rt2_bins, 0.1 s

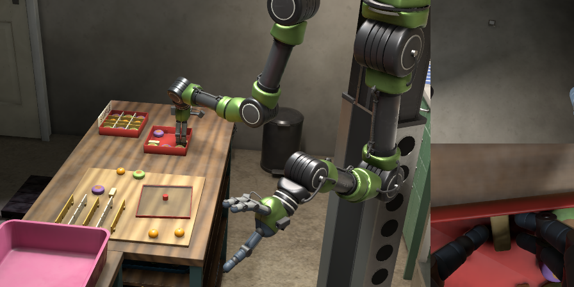R 270 -650 25, 3 6 -100, 47 88 7, 25, tips 0 -22 146, 12 20 147, -12 20 146. L 531 384 334, 94 34 0, 0 0 -100, 126, tips 0 75 145, 12 -74 147, -12 -74 147. Base. Camera 946 1251 1023, -35 -82 -45, -92 38 3

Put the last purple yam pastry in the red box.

0 128 128 129 140 122 128 205 128 128 128 128 128 128 128 128 128 128 128 128 128 128 128 0 128 128 128 128 128 128 128 128 128 128 128 128
